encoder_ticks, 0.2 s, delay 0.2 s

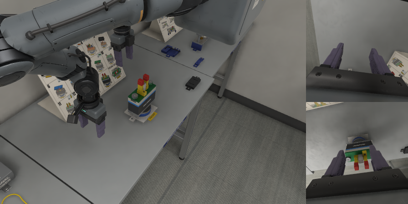R joints 82 9 -110 100 -70 -6 1, 344 -2 246, -10 0 -99, 0 -100 0, 60. L joints 71 67 -123 124 -49 -32 48, 243 312 173, 0 0 -100, 100 0 0, 65. Torso joints 647. Base. Camera -190 706 858, 34 -64 -69, -84 -54 8
2979,2147,793,3189,1252,1980,2058,60,2855,2806,653,3462,1493,1679,2590,65,647,0,0,2048

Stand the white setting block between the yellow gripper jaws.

done
